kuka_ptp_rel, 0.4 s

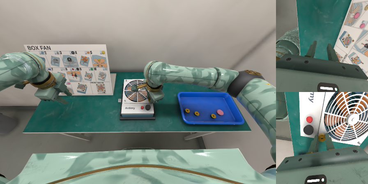R joints 73 27 -84 113 103 -113 7, 399 -74 92, 1 0 -100, 91 41 1, 22. L joints 52 72 -52 123 112 -112 -11, 389 342 141, 0 0 -100, 100 -7 0, 36. Torso joints 293. Base. Camera 152 -1 564, 53 -1 -85, -2 -100 0

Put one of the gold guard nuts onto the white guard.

R: PTP_REL {A1 3.42, A2 -0.03, A3 -3.80, A4 -0.22, A5 0.38, A6 3.86, A7 49.45}
R: GRIP(0.0)
L: PTP_REL {A1 -0.01, A2 0.05, A3 0.02, A4 0.06, A5 0.00, A6 0.03, A7 0.00}
